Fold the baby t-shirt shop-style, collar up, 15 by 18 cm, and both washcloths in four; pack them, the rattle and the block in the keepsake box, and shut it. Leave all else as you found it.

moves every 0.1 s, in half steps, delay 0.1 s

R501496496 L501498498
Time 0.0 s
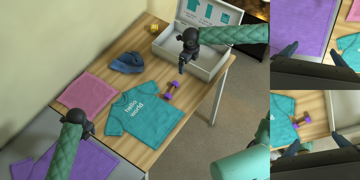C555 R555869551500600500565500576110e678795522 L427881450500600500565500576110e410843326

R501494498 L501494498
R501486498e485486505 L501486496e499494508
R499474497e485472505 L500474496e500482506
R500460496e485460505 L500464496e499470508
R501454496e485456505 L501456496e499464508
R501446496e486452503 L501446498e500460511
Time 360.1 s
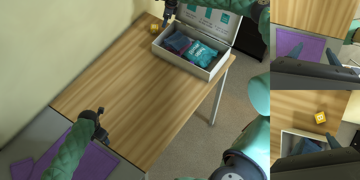C555 R525887652477597501514502599072e636801572 L448872450511598514580500440079e431765326

R455542545507486505500
R469536531505490504500
R481522516503494503500
R493506506
hold
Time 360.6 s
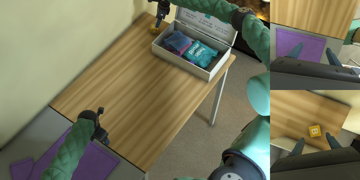C555 R519895659474597502508500600072e620808569 L448872450511598514580500440079e431765326

R501496496
hold
hold
R499502497
R497508497
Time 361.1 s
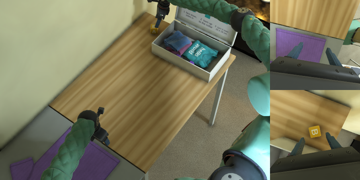C555 R518895659474597502508500600072e619808568 L448872450511598514580500440079e431765326

R495520496
R493528495
R491536495
R491536495
R491534495
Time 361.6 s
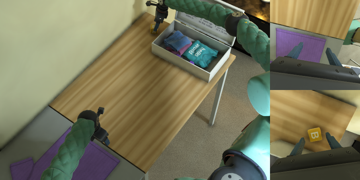C555 R516905659474597502508500600072e611813565 L448872450511598514580500440079e431765326

R491532495
R494524493
R501512492
R503500493
R505494493
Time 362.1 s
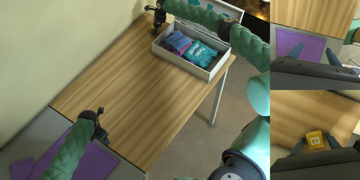C555 R514911659474597502508500600072e604817562 L448872450511598514580500440079e431765326

hold
hold
R503492493500498500494
hold
hold
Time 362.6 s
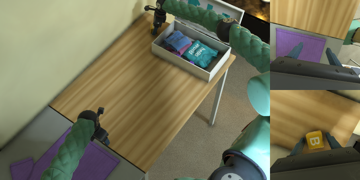C555 R514911659474597501507500600067e602817561 L448872450511598514580500440079e431765326

R505492491502502501494
hold
R507494492500500500494
hold
R503492493500500500494
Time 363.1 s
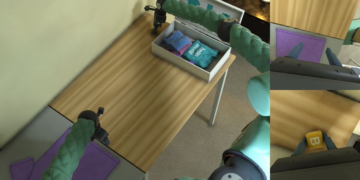C555 R514911659474597501507500600055e603817561 L448872450511598514580500440079e431765326

hold
R504492491502500501494
hold
R507492492500500500494
hold
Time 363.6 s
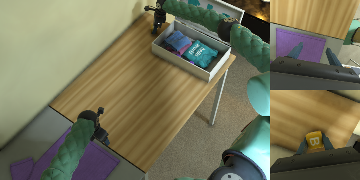C555 R514911658474597502507500600044e604817562 L448872449511598514580500440079e431765326

hold
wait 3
R505492493
hold
R505492493
hold
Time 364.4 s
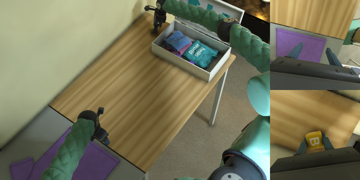C555 R514911659474597502507500600044e604817562 L448872450511598514580500440079e431765326

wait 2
R505478493
R507460494
R508434497e499470508
R507414492
R514400486502496501500
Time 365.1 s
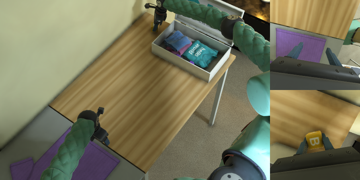C555 R515903659474597502507500600044e613810567 L448872450511598514580500440079e431765326

R520406471500492500500
R529426449500488500500
R537444427498486499500e576476515
R548468416498482499500e580484510
R549482412498476499500e575496501
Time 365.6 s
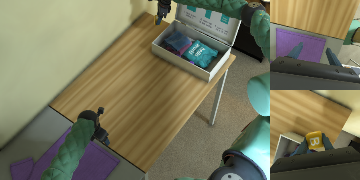C555 R523883645474597500497499600044e640800572 L448872450511598514580500440079e431765326

R555492410498472499500e572502498
R554496412497468501500e563500497
R555500414497468501500e560498495
R555498414500468500500e556500494
R558498411500468500500e554500493
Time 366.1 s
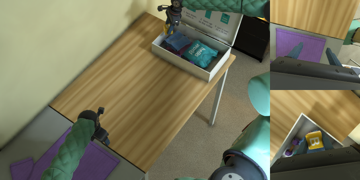C555 R536882625475597494473499596044e663798572 L448872450511598514580500440079e431765327

R558498411498468499500e552494492
R559500414498470499500
R559500414498468499500
R562500417498468499500
R564498418498468499500
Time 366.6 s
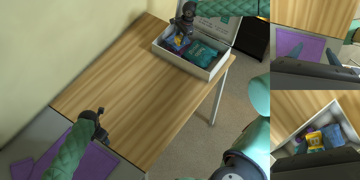C555 R552882603478597487447499585044e681795568 L448872450511598514580500440079e431765326

R568498419500468500500
R567500421500468500500e546486486
R568510424498472499500e542486486
R567520427498478499500
R564536435498482499500
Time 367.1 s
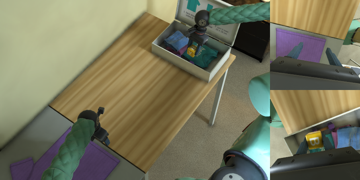C555 R571885581483597481426499567044e697790563 L448872450511598514580500440079e431765327

R558542445500486500500
R541536460500490500500
R527524474500494500500
R511510487
hold
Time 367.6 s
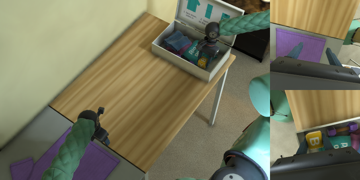C555 R580893573484597480420499561044e704790560 L448872450511598514580500440079e431765327

hold
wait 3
R500496496
hold
hold
hold
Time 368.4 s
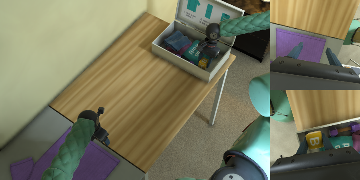C555 R580893572484597480420499561044e704790560 L448872450511598514580500440079e431765327

R501502498
R501510498
R501524496
R501532496
R500538496
R500538496
